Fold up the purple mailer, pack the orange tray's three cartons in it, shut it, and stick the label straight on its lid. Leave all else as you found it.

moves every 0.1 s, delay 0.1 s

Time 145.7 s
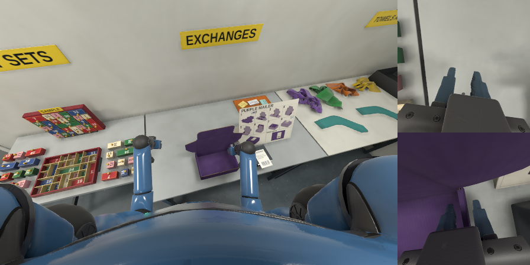C556 R555691344491591540598499522039e552649242 L434685348501591542600500498030e444649246

R535465498502516500507
R541469498502519500500
R543471497502520500508
R544471497503521500500
R544471497503521500507
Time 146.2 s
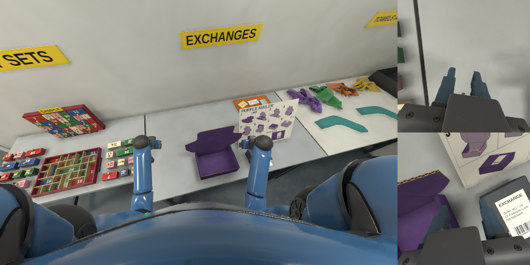C556 R575673343504590544599500489055e552649246 L434685348501591542600500498030e444649246

R544471497502521500500
R544472496502521500508
R544472496503521500500
R544471496503520500500
R544471496502520499500
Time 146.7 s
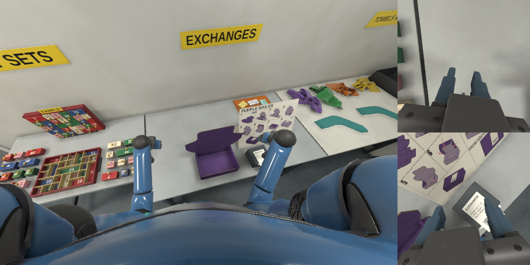C556 R600657341521587544587503451070e557648256 L434685348501591542600500498030e444649246

R535477496502517499500
R517489498501509500500
hold
hold
hold
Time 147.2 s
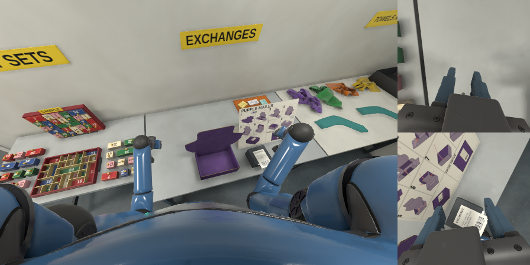C556 R611649339530586541576504435070e561647262 L434685348501591541600500498030e444649246

hold
hold
R501499498
R501498497
hold
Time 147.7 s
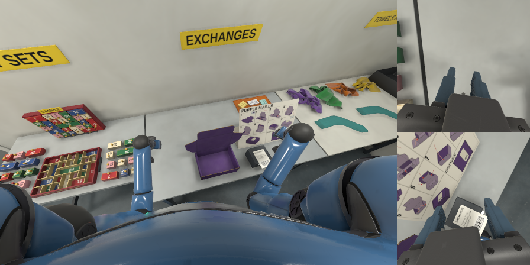C556 R612649339530586541576504436070e561648261 L434685348501591541600500498030e444649246

hold
hold
R500497500e500497500 L500497500e500497500
R500490500e500490500 L500490500e500490500
R500482500e500483500 L500482500e500483500
R500477499e501479501 L500477499e500480500
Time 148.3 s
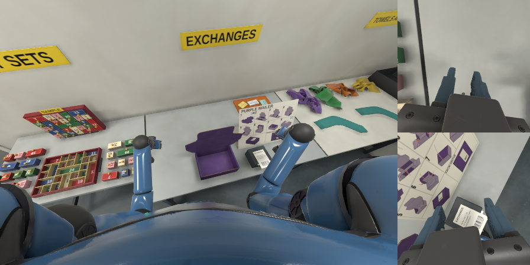C556 R612648339530586541576504436070e561646261 L434684348501591542600500498030e444648246

R500476499e501479502 L500475499e500479501
R500479500e500480501 L500478500e500480500
R500485500e498481497 L500485500e500480499
Re498489497 L500494500e500488499
hold
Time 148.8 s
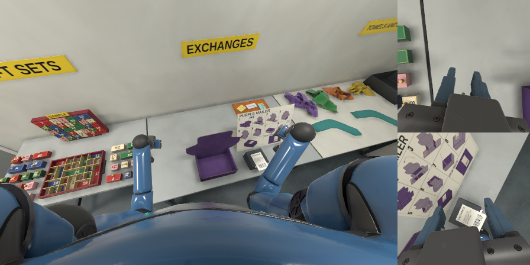C556 R612649339530586541576504436070e561647261 L434685348501591542600500498030e444649246

hold
hold
hold
R500499500
B499498502
B498495506
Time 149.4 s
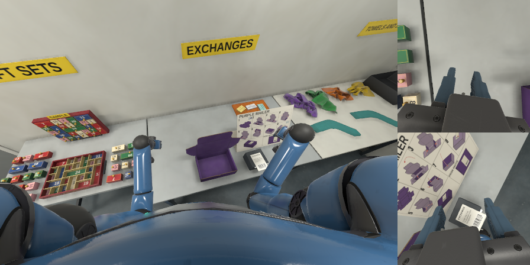C556 R612649339530586541576504436070e561648261 L434685348501591541600500498030e444649246

B497492510
B496488513
B495484517
B494481521
B492478524
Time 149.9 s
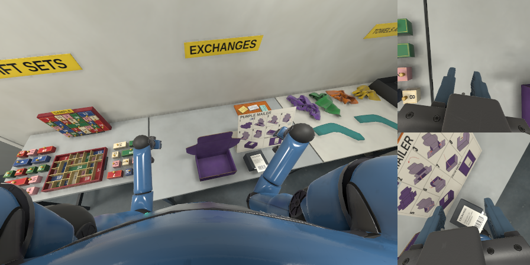C556 R612649339530586541576504436070e562648261 L434685348501591541600500498030e446649245

B491475527
B491472531
B490469535
B489466538
B488463540
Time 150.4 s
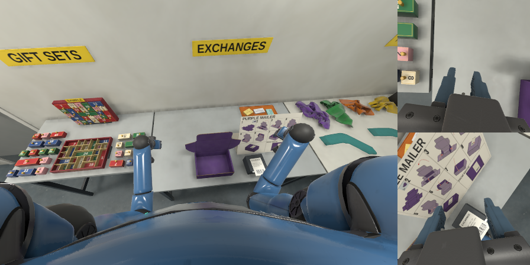C556 R612649339530586541576504436070e563648262 L434685348501591542600500498030e446649245

B488461542
B487459545
B487457548
B486455549
B486454551
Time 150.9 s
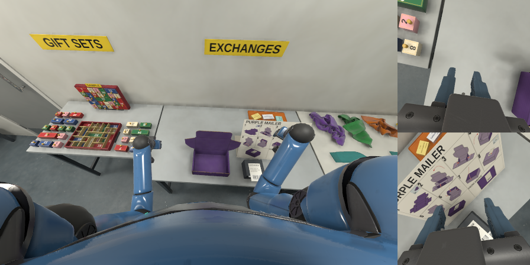C556 R612649339530586541576504436070e563648262 L434685348501591542600500498030e447649244

B486453552
B485451553
B485450554
B485450556
B485450556
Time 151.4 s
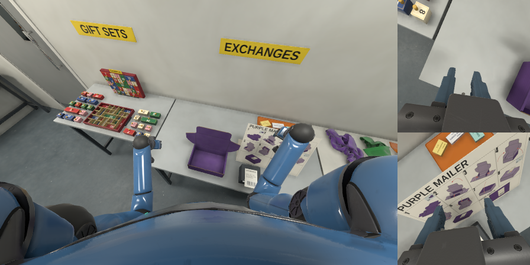C556 R612649339530586541576504436070e563648262 L434685348501591542600500498030e447649244

B484449556
B484449556
B485450555
B485450554
B485451553
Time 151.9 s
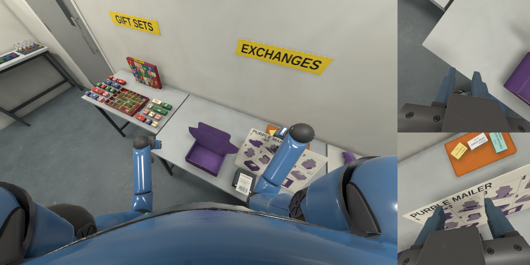C556 R612649339530586541576504436070e563648262 L434685348501591542600500498030e447649244

B485452553
B486454551
B486456549
B487458547
B487460545
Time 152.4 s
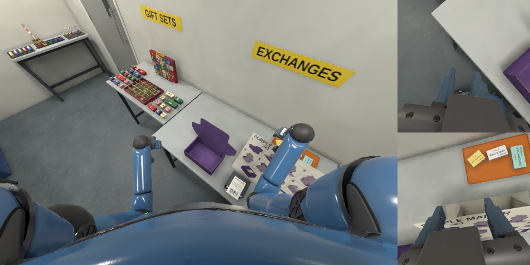C556 R611649339530586541576504436070e563648262 L434685348501591542600500498030e446649245

B488461542
B488464539
B489467537
B490470534
B491472531
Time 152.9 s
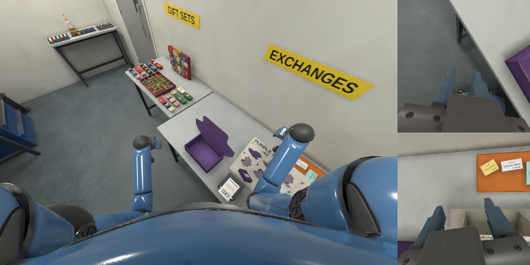C556 R611649339530586541576504436070e562648262 L434685348501591542600500498030e445649245

B492475527
B493478524
B494482520
B495485516
B496489513
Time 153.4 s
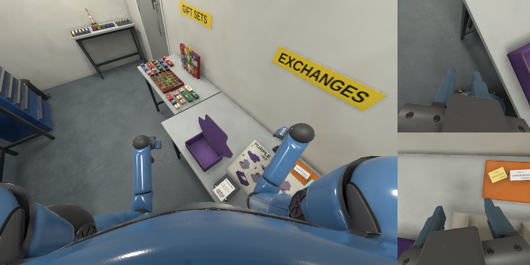C556 R611649339530586541576504436070e561648261 L434685348501591542600500498030e444649246

B497492509
B498496505
hold
hold
hold
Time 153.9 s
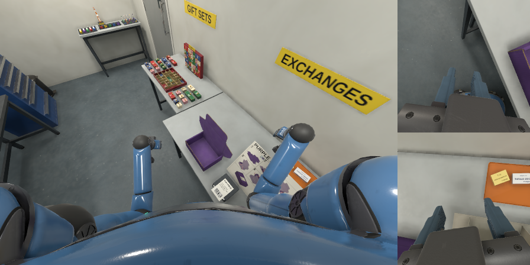C556 R612649339530586541576504436070e561648261 L434685348501591542600500498030e444649246

hold
hold
hold
R519512498498512503503
R538525496497524507504
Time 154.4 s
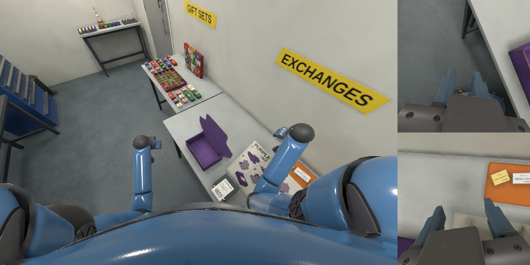C556 R613649339530587540575504434070e562647262 L434685348501591542600500498030e444649246

R544530496497527508500
R545530496496528508505
R544529496496528508500
R543529495496528508500
R541529495496528508500
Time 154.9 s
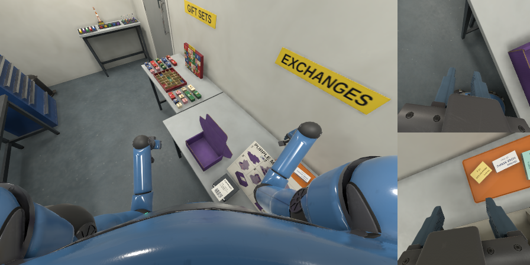C556 R636666336531594517531507405075e573643271 L434685348501591541600500498030e444649246

R540530495497527507500
R536532496497526507500
R532534497497525507500
R525537497498523506500
R518540498499520505500
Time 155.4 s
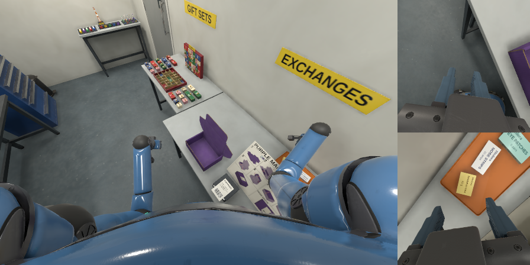C556 R656684334521598497481501402075e588634281 L434685348501591542600500498030e444649246

R510541498499517504500
R503541499500514503500
R499542499500512502500
R499539500501511502500
R499524500501507502500
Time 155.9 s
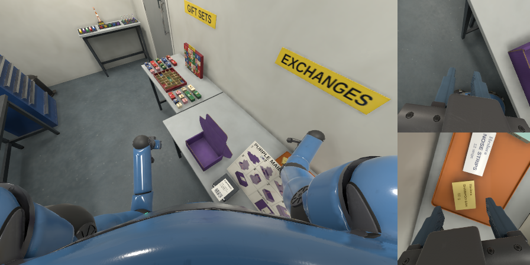C556 R660707333512599491454497411075e597626288 L434685348501591542600500498030e444649246

hold
hold
hold
hold
hold
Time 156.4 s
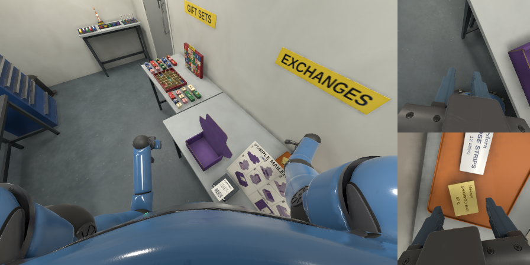C556 R660711333510599491450497413075e598625288 L434685348501591542600500498030e444649246

R500514500501500499500
R499526500503500498497
R499526500504499497500
R500521500504499497500
R500516499504499498500
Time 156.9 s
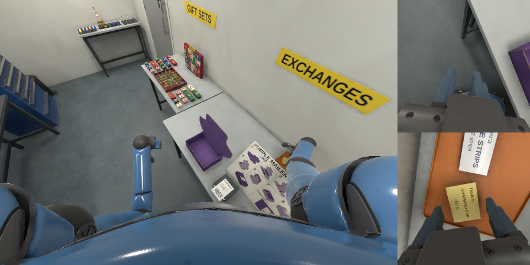C556 R659720333514599495451503413075e599624289 L434685348501591541600500498030e444649246

R500512500503500498497
R500507500502500499500
R500501501501500500497
hold
R500500500500500500497
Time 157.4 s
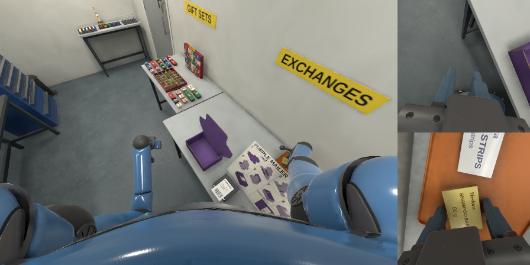C556 R660725333516599499451507413066e601623290 L434685348501591542600500498030e444649246

hold
R500499500500500500497
hold
R499500500500500500497
hold
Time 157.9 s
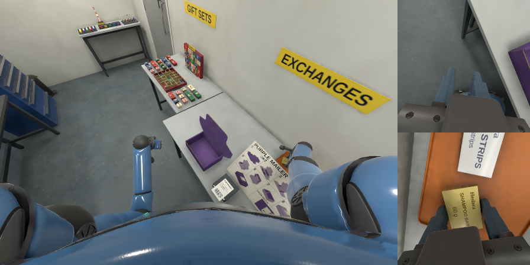C556 R660725333516599499451507413057e601623290 L434685348501591542600500498030e444649246

R500500500500500500497
hold
hold
hold
R500482500497500501500
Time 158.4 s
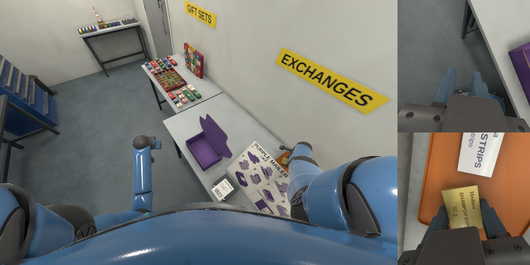C556 R660725333516599499451507413055e601622290 L434685348501591541600500498030e444649246

R500465500495501502500
R500455500494501504500
R500450499493501505500
R498450500
R494457502501500498500
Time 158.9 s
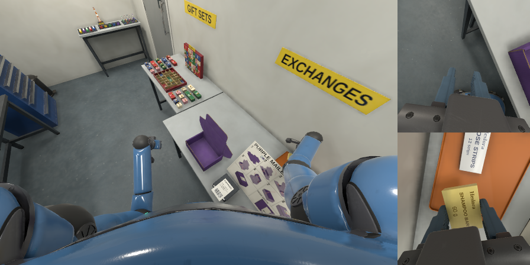C556 R659702334510599490450496413055e596628287 L434685348501591542600500498030e444649246

R490461503505499494500
R481459504507498493500
R472457505507497493500
R467459506507496493500
R464462506507495494500
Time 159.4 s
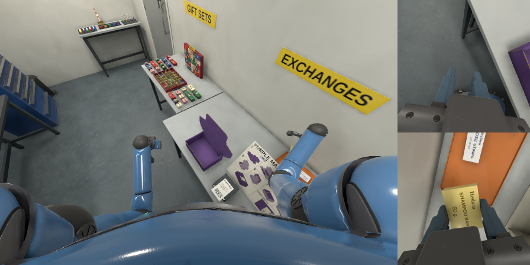C556 R648679336522597503455513412055e581639278 L434685348501591542600500498030e444649246

R461464507507493495500
R460466507507492495500
R458468507508492495500
R456470507508491496500
R455472507507491497500
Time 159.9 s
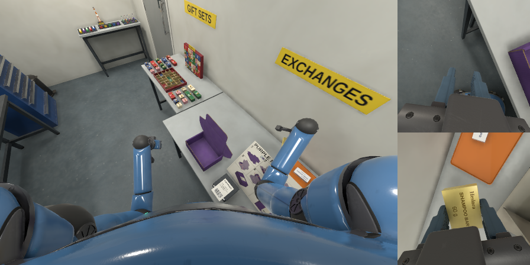C556 R625661340530593521470530409055e568645270 L434685348501591541600500498030e444649246

R453474506506490497500
R451476505506490497500
R450479504506489498500
R449483500505489499500
R448487496504488500500
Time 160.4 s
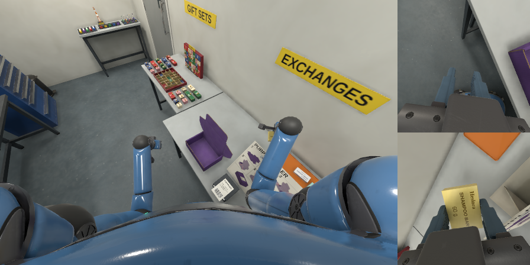C556 R599649342529589536489541409055e559647263 L434685348501591541600500498030e444649246

R447493491503488500500
R448499486502487501500
R449506481500487501500
R451511478497487501500
R452515477496486501500
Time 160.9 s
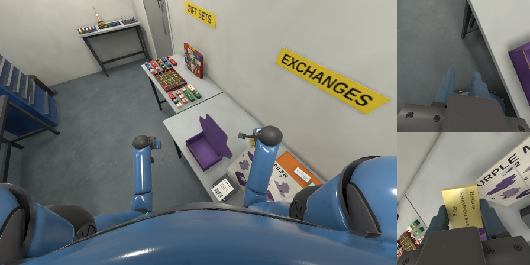C556 R571649334519588543510542410055e553649248 L434685348501591541600500498030e444649246

R453519478495485501500
R453523480493484501500
R453526483492483501500
R453528490493483500500
R453528497493483499500
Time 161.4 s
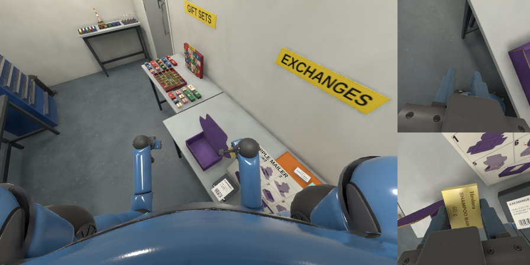C556 R545662325507593536537531412055e555648237 L434685348501591542600500498030e444649246

R454529503493485499500
R456530510494487499500
R458531516495489499500
R462531521495491499500
R467531527495494498500
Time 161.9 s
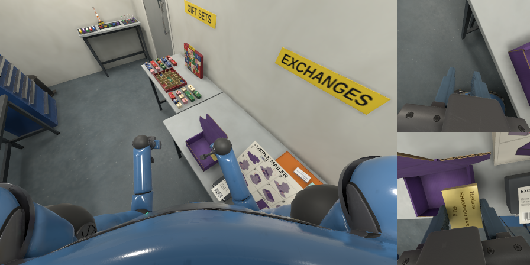C556 R522679331503596526557520420055e552649247 L434685348501591542600500498030e444649246

R473532532495497498500
R481532536494500497500
R488532539493503497500
R493532540491505497500
R497529538491505496500
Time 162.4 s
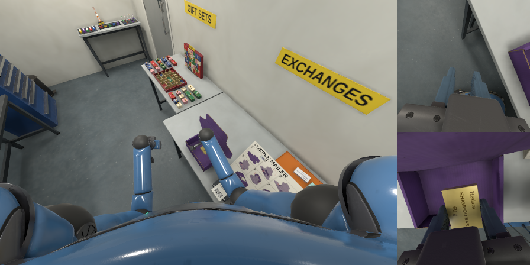C556 R513697350509599513556505417055e541645271 L434685348501591542600500498030e444649246

R499517524495503497500
hold
R500499500500500500500
hold
hold
